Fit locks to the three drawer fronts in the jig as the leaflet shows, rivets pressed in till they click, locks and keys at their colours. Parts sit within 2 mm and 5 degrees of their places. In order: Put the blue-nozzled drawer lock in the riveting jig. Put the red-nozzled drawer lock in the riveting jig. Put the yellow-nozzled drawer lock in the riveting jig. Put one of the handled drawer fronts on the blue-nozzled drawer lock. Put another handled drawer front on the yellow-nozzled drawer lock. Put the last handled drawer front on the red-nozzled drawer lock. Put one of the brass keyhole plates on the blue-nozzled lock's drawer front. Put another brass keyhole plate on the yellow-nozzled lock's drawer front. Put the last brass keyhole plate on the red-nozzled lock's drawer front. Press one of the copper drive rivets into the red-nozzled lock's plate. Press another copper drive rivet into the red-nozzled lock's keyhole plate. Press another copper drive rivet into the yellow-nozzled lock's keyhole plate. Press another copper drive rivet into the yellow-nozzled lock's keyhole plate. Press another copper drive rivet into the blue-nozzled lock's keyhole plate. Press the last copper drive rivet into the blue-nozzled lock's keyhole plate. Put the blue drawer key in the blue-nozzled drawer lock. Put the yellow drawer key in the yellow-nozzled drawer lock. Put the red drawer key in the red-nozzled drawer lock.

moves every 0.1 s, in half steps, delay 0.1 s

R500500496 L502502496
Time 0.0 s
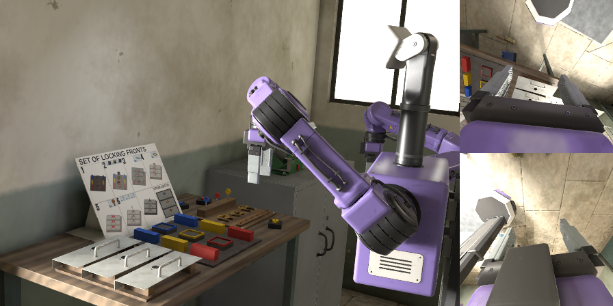C511 R621609725501600500534500594094e681575669 L521588622500600500466500406094e523537533

L500502496 B500500497
B500500489
B500500477
R503500499 B500500465
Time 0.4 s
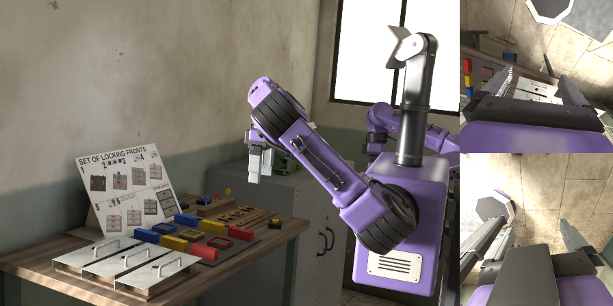C511 R624609725501600500536500593094e682575668 L522588623500600500464500407094e522537534

L503502499 B500500455
R504500497 B500500446
B500500438
B500500430
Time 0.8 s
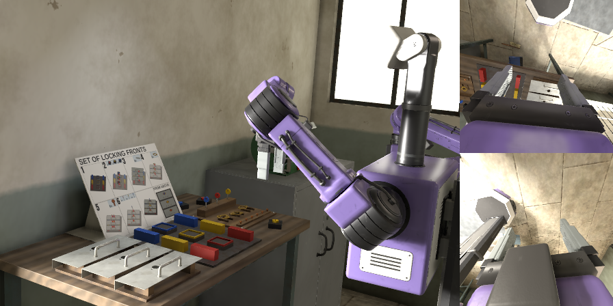C511 R646609722501600500549500587094e694575659 L531588636500600500451500413094e518537546

R502498496 B500500425
B500500422
B500500421
L500502496 B500500420
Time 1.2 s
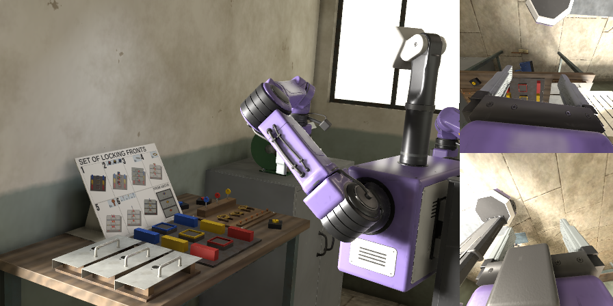C511 R679609711501600500567500574094e711575639 L548588653500600500433500426094e516537567

B500500421
B500500425
B500500430
B500500436
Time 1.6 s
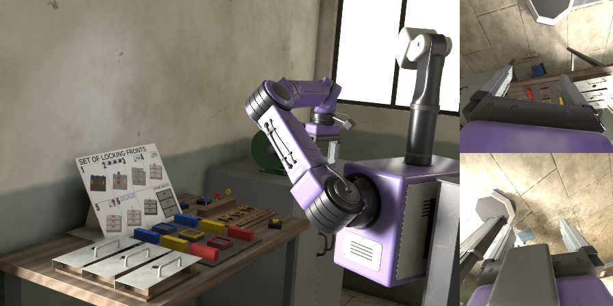C511 R710609692500600500582500557094e724575614 L569588665500600500418500443094e518537590

B500500444
L495502497 B500500453
B500500463
R494500499 B500500474
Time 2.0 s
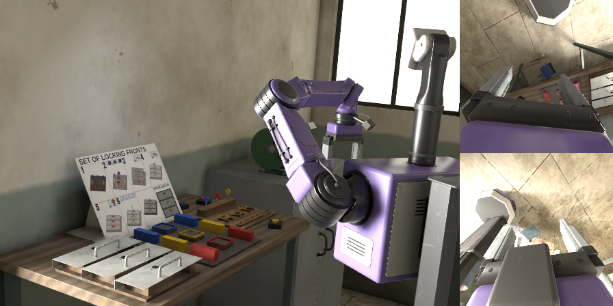C511 R728609675500600500590500543094e730575594 L585588671500600500410500457094e523537606

B499500487
R493500501 L493502496 B501500497
L493502496 B508500502
R495498502 B519500502
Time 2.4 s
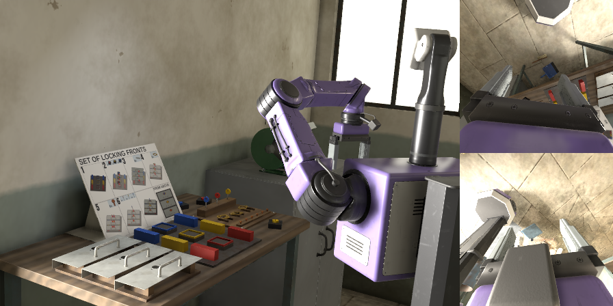C511 R732609671500600500592500540094e732575589 L588588673500600500408500460094e525537611

B529500501
B540500500
B549500499
B557500499
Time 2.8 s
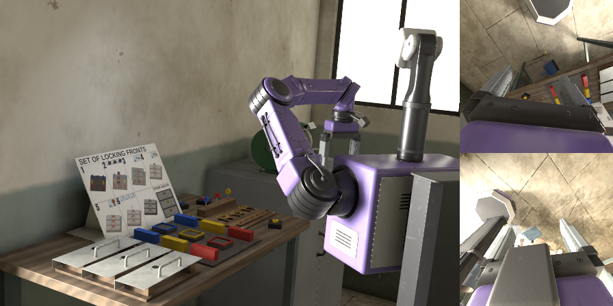C511 R726609684500600500592500540094e727575600 L582588685500600500408500460094e520537621

B563500499
B567500499
B568500499
B568500500
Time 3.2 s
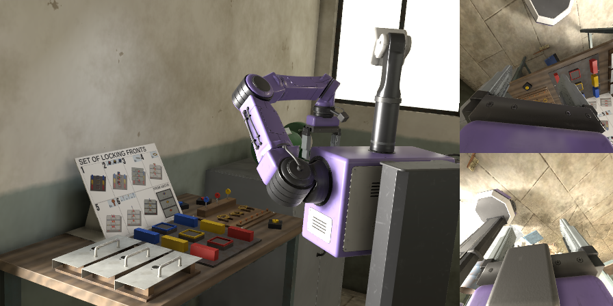C511 R715609709500600500592500540094e717575623 L572588710500600500408500460094e509537645

B567500500
B564500499
B559500499
B552500500
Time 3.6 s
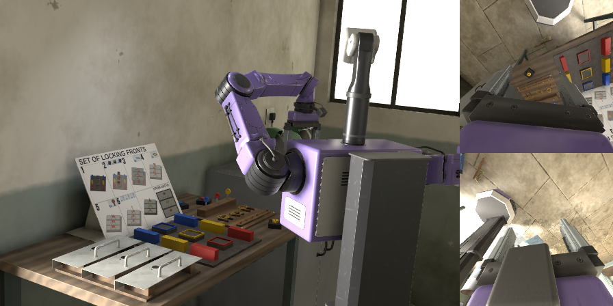C511 R703608734501600500592499540094e705575650 L559588735500600500408500460094e499537671

B544500500
B535500499
B525500499
B514500500
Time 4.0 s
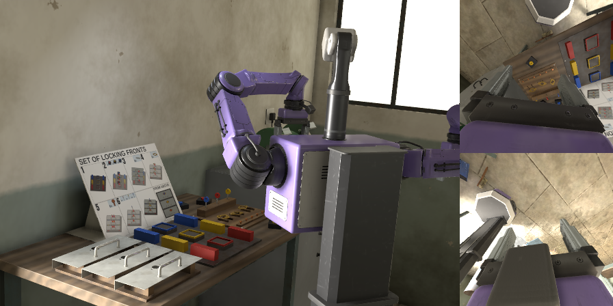C511 R698610752500600499592501540094e698576669 L554589753500600499408499460094e495537691

B505500502
B500500508
B499500516
B499500525
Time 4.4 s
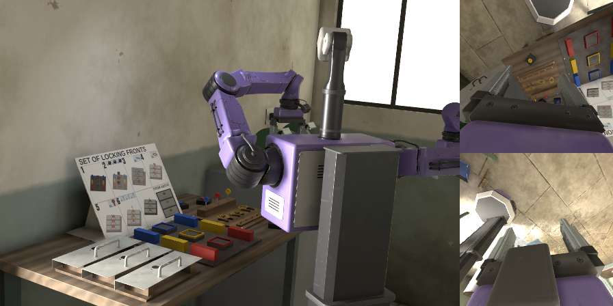C511 R694608754501600500591500541094e697576673 L551588753500600500409500459094e493537694

B500500534
R492498503 B500500543
L492500498 B500500551
B500500557
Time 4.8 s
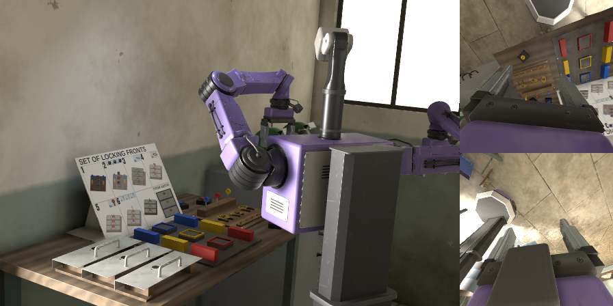C511 R682609767500600500586500551094e694576684 L540588750500600500414500449094e489537685

R500500500 B500500563
L500500500 B500500569
B500500574
B500500578
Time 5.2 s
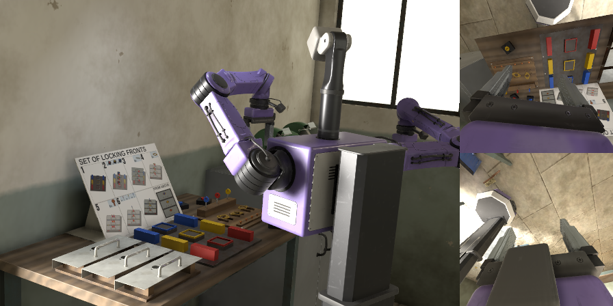C511 R658609785500600500575500566094e686576705 L522588741500600500425500434094e484537668

B500500581
B500500583
R500500500 B500500583
B500500583
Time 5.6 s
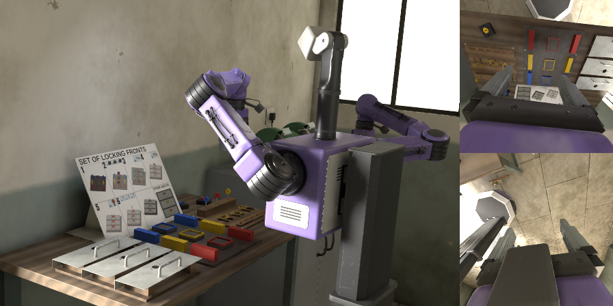C511 R624609800501600500557500582094e670576729 L502588725500600500443500418094e483537646

B500500583
L499500497 B500500581
B500500578
B500500574
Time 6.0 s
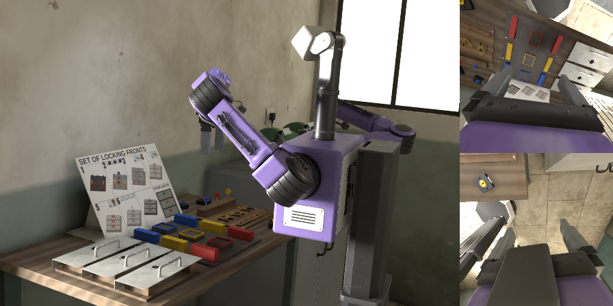C511 R586609807501600500535500594094e648576750 L486588704500600500465500406094e487537623

B500500569
B500500563
L502500501 B500500556
R503498499 B500500549
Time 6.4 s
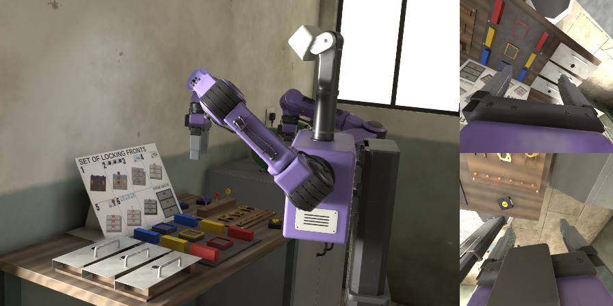C511 R555609805501600500516500599094e626576762 L477588685500600500484500401094e495537604

B500500542
B500500534
B500500525
R502500501 L501498503 B500500515
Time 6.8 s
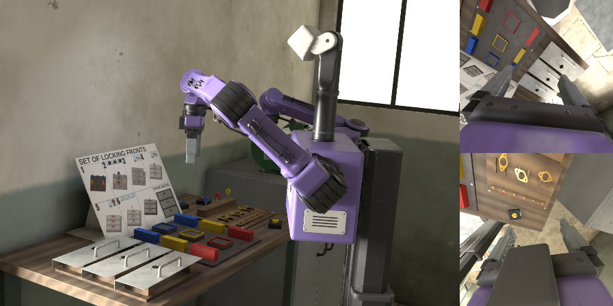C511 R538609801501600500504500600094e612576767 L474588673500600500496500400094e502537594

R504500502 B500500506
hold
hold
hold
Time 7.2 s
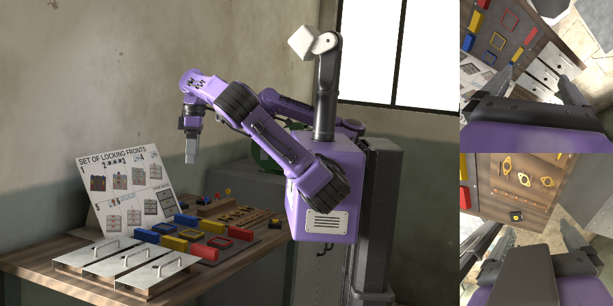C511 R535609801501600500502500600094e609576768 L474588671500600500498500400094e503537592

hold
hold
L497500501
L490502502501496507500
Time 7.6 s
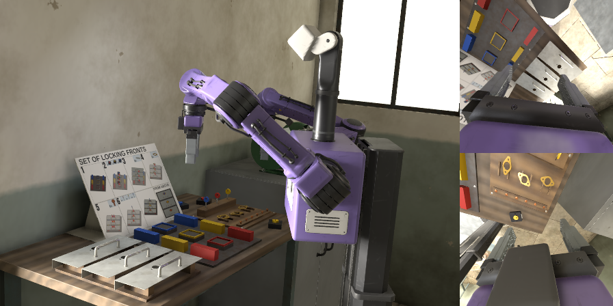C511 R535609801500600500502500600094e609576768 L474588671500600500498500400094e503537592

L479506503502494514500
L463508507502490523500
L448508510505486531500e511488505
L437506516508482539500e514484507
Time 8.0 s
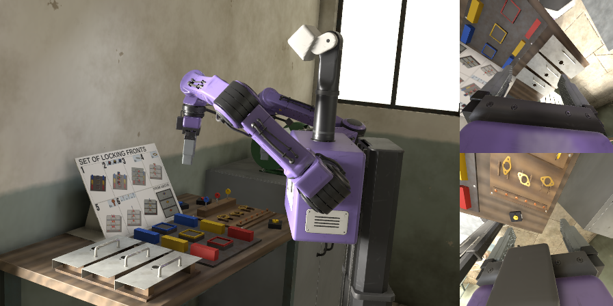C511 R535609801500600500503500600094e609576768 L470589672492600501501501400094e503537592

L426504519510480547500e516482508
L417498524516480554500e519480507
L412490530522482560500e521480508
L408478537530486561500e525476508
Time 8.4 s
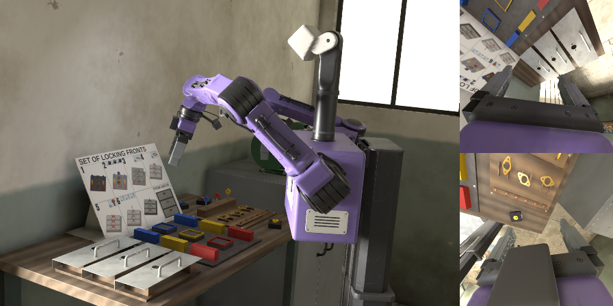C511 R535609801500600500503500600094e609576768 L458590675465594504511509401094e506534594

L413470546536490562500e527476509
L422462555542498560500e529474510
L438458563546506556500e531474510
L457458570548516548500e533472510
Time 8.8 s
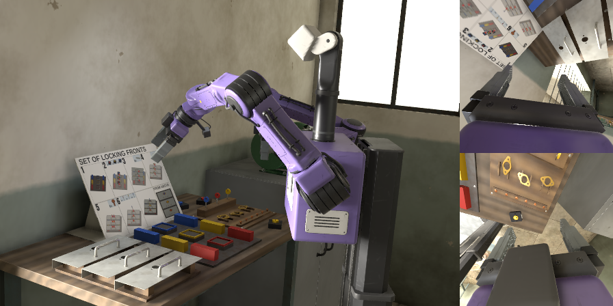C511 R535609801500600500503500600094e609576768 L443585683435574518510532406094e510531596

L474458567547528541500e533474505
L485460557540542537500e532474493
L492462534524558534500e526478475
L497472501502572537500e518484453
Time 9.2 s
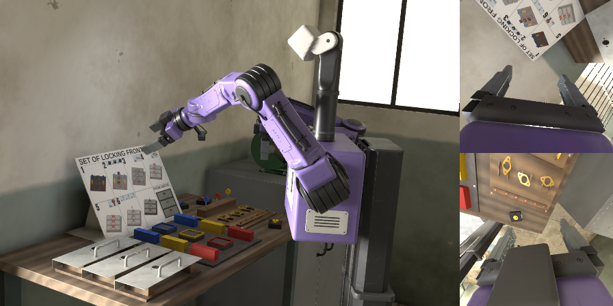C511 R535609801500600500502500600094e609576768 L438578693426549545485554417094e515527597

L504490464481584540500e510490429
L516520430463588540500
L530556399448588534500e505504409
L542590374436584527500e506508410
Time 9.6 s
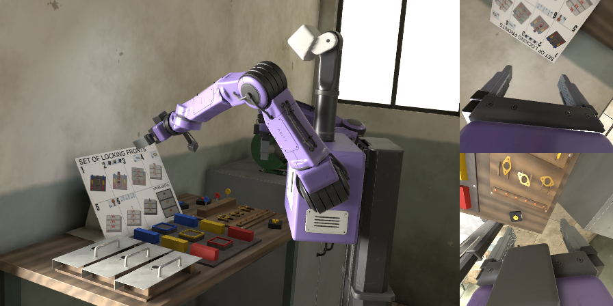C511 R535609801500600500502500600094e609576768 L439577688443541571439537430094e517524588

L551618349427578518500e511510414
L558636326422572509500e512514417
L561644307420566501500e512516421
L561642294419560496500e513518428
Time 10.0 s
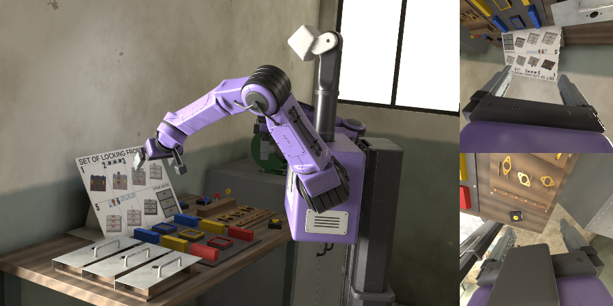C511 R535609801500600500502500600094e609576768 L447595664469565570410506456094e518526573

L557632288419552492500e514518435
L554618290422546491500e513520442
L547600298427540491500e512520448
L542582314434534490500e512518457
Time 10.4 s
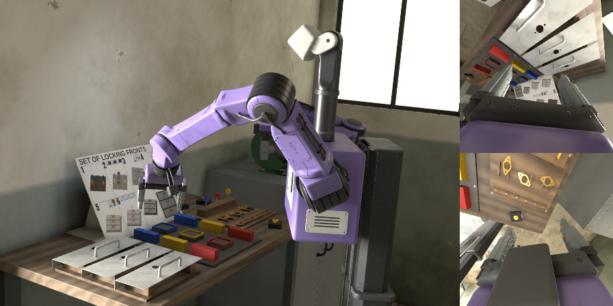C511 R535609801500600500502500600094e609576768 L456617630489590542401495484094e521530561

L536564335440528491500e511516463
L529550358448522492500e508514470
L523536384456518494500e507512477
L515524414467514495500e503508484
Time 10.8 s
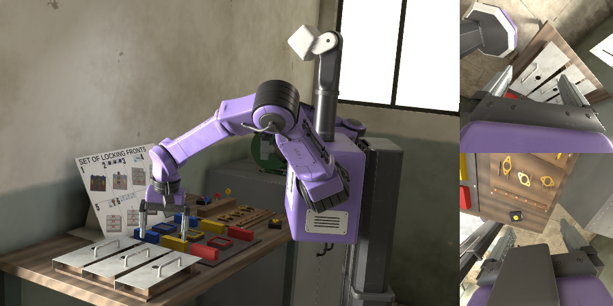C511 R535608801500600500503500600094e609576768 L462627604498599512400497501094e523533553

L512516444478510496500e503506490
L506508470
hold
hold
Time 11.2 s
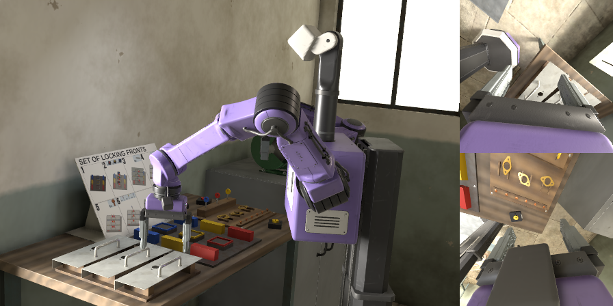C511 R535609801500600500502500600094e609576768 L464630594500600501400500507094e523534551

hold
hold
R476510504500494500476
R445520509500486500500
R403536517500476500500
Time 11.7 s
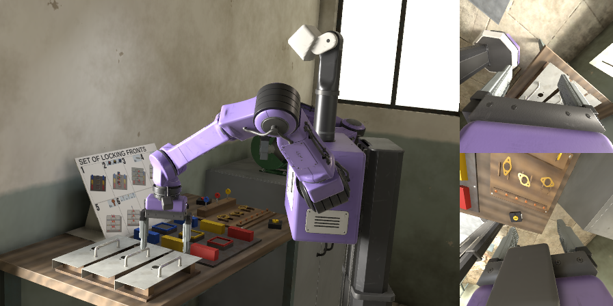C511 R534609801500600500501500600070e609576768 L464630594500600500400500507094e523534551

R371548524500470500500
R351558527500464500500
R342560527502462501500
R339560528502462501500
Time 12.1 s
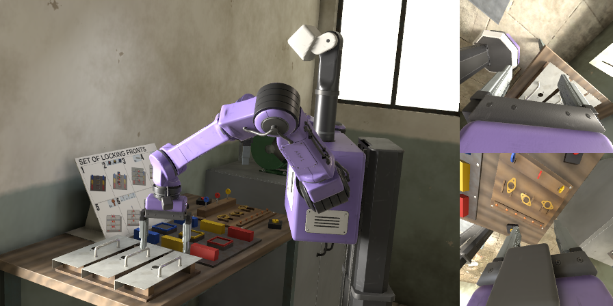C511 R513617805501600499484501599070e594579778 L464630594500600500400500507094e523534551

R340558526501462503500
R340558526501462503500
R339560528503462504500
R341564529503460504500
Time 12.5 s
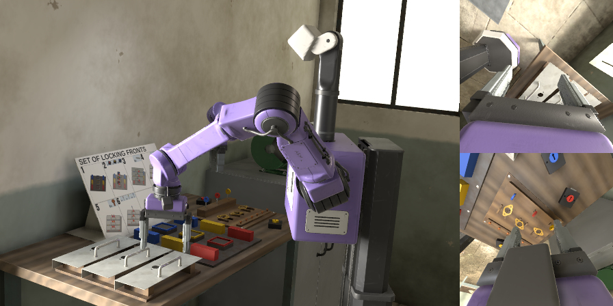C511 R487627810501600499463502593070e569582786 L464630594500600500400500507094e523534551

R346572527503460504500
R367594522503462504500
R391614518504464502500
R429612512504470502500
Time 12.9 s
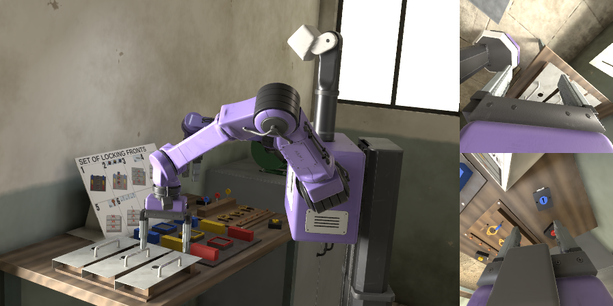C511 R463640814501600499443502582070e543585783 L464630594500600500400500507094e523534551

R463592508503478504500
R487560505503486504500
R496536503
hold
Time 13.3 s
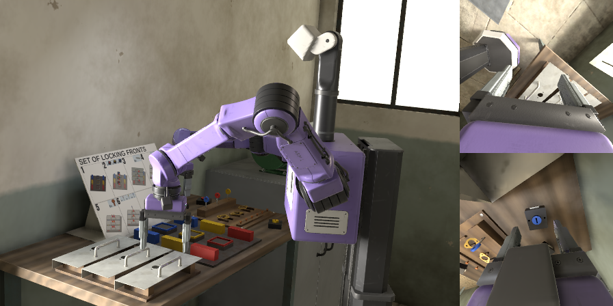C511 R456655815501600500434501575070e531589779 L464630594500600500400500507094e523534551

R499508502
hold
hold
hold
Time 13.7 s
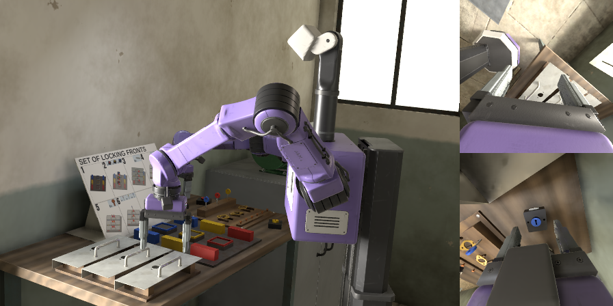C511 R456656815500600500433500574070e531590779 L464630594500600500400500507094e523534551

hold
R501514498
R500530500500502500500
R500544500
R498548499
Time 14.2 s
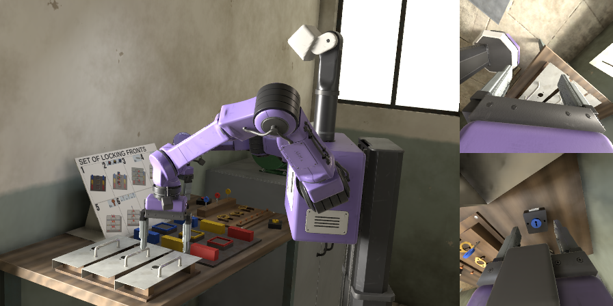C511 R456659815500600500434500575070e531590779 L464630594500600500400500507094e523534551

R498542499e495522493
R500532500
R500522500
R500514500
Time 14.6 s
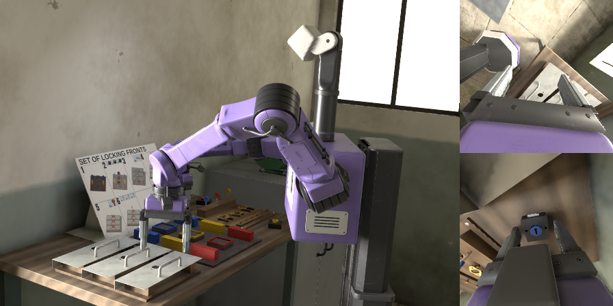C511 R456666815500600500434500575070e529593778 L464630594500600500400500507094e523534551

hold
hold
hold
hold
R501498498500500500460
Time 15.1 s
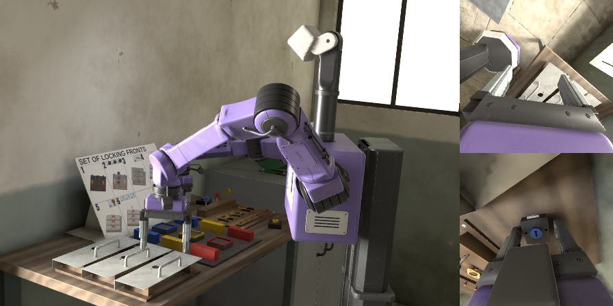C511 R456667815500600500434500575070e529594777 L464630594500600500400500507094e523534551

R500498500500500500460
R500500500500500500460
R500500500500500500490
R501486498500504500490
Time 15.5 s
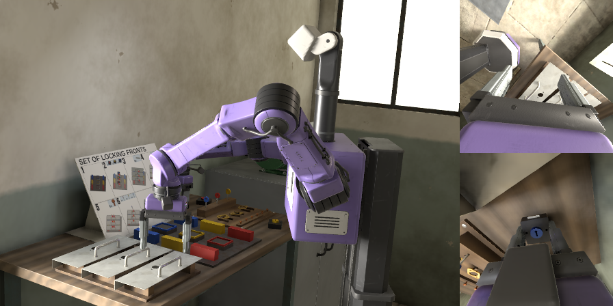C511 R456667815500600500434500575049e529594777 L464630594500600500400500507094e523534551

R503460499500510500490
R515426492500520500500
R536394477500532500500
R566386461500542500500
